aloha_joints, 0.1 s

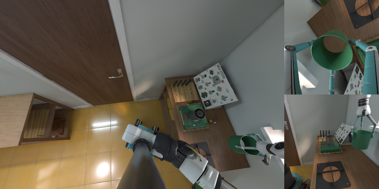R joints 41 121 -63 91 -75 62 96, 270 -738 278, 11 -20 -97, 51 85 -11, 127, tips 0 -68 199, 62 37 199, -60 36 200. Torso joints 437. Base. Camera 29 8 1136, 34 15 -93, 39 -92 -1
[0.718, 2.115, -1.106, 1.592, -1.301, 1.078, 1.675, 0.73, 0.000, -0.068, 0.199, 0.062, 0.037, 0.199, -0.060, 0.036, 0.200, 0.437, 0.000, 0.000, 0.000]

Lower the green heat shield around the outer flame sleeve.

[0.626, 2.083, -0.890, 1.660, -1.339, 1.179, 1.838, 0.64, 0.000, -0.046, 0.199, 0.032, 0.018, 0.199, -0.032, 0.018, 0.200, 0.437, 0.000, 0.000, 0.000]
